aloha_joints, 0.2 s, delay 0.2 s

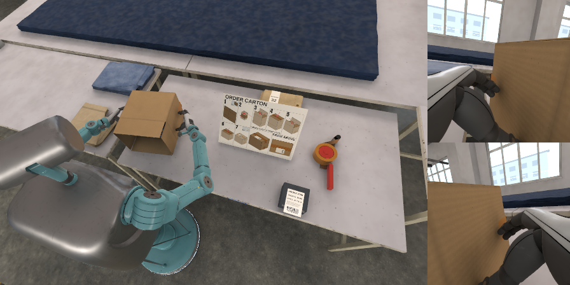R joints 40 15 -41 65 98 -22 -16, 605 -9 855, 10 84 -54, 95 9 31, 86, tips 10 -5 123, 20 96 125, 4 96 125. L joints 19 46 -25 80 134 -21 -36, 561 289 856, 34 -77 -54, -93 -20 -31, 86, tips 11 4 123, 19 -96 125, 4 -96 125. Torso joints 308. Base. Camera 17 -538 1850, 44 24 -87, 31 -94 -11
[0.332, 0.808, -0.436, 1.390, 2.331, -0.368, -0.630, 0.89, 0.011, 0.004, 0.123, 0.019, -0.096, 0.125, 0.004, -0.096, 0.125, 0.695, 0.270, -0.714, 1.137, 1.706, -0.381, -0.273, 0.90, 0.010, -0.005, 0.123, 0.020, 0.096, 0.125, 0.004, 0.096, 0.125, 0.308, 0.000, 0.000, 0.000]

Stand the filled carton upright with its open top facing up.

[0.343, 0.800, -0.461, 1.408, 2.319, -0.348, -0.613, 0.85, 0.022, 0.000, 0.125, 0.024, -0.096, 0.126, 0.004, -0.096, 0.125, 0.698, 0.250, -0.738, 1.141, 1.682, -0.357, -0.241, 0.74, 0.025, 0.001, 0.126, 0.023, 0.096, 0.125, 0.004, 0.096, 0.125, 0.308, 0.000, 0.000, 0.000]
